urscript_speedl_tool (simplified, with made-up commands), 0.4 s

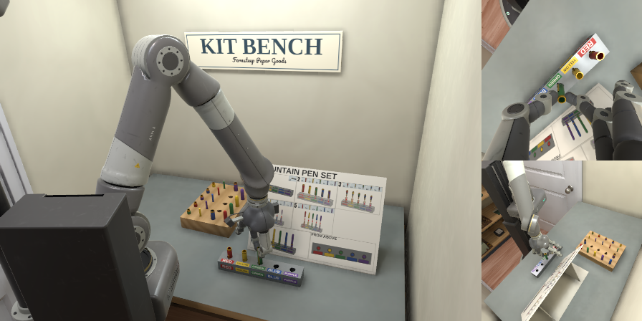R 7 778 922, -1 100 5, -35 -5 93, 10, tips 0 -18 175, 30 104 173, 0 15 177, -30 98 175. Base. Camera 875, -3 45 89, 100 6 0

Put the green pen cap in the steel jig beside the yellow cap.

speedl(in_tool([0.000, -0.003, 0.059, 0.00, 0.00, 0.02]), a=5)
rq_move(255)
set_thumb([0.000, 0.000, 0.000])
set_index([0.000, 0.000, 0.000])
set_middle([0.000, 0.000, 0.000])
set_ring([0.000, 0.000, 0.000])
set_base([0.000, 0.000, 0.000])
